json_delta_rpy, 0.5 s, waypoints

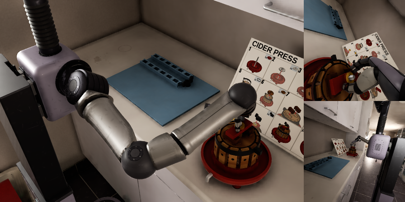R 398 -456 178, 3 -3 -100, 87 50 1, 40, tips 12 10 105, 21 64 106, 6 63 105, -9 35 50. Base. Camera -231 -887 868, 46 63 -63, 78 -63 -7

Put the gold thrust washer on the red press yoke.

{"arm": {"position": {"x": 2.4, "y": 5.2, "z": 18.0}, "rotation": {"roll": 0.1, "pitch": 0.0, "yaw": 0.0}, "grip": 0.49, "thumb": {"thumb_x": 0.3, "thumb_y": 3.3, "thumb_z": -0.2}, "index": {"index_x": -1.0, "index_y": -0.3, "index_z": -0.7}, "middle": {"middle_x": -1.0, "middle_y": 1.3, "middle_z": -0.1}, "ring": {"ring_x": 0.0, "ring_y": -1.5, "ring_z": 5.9}}}
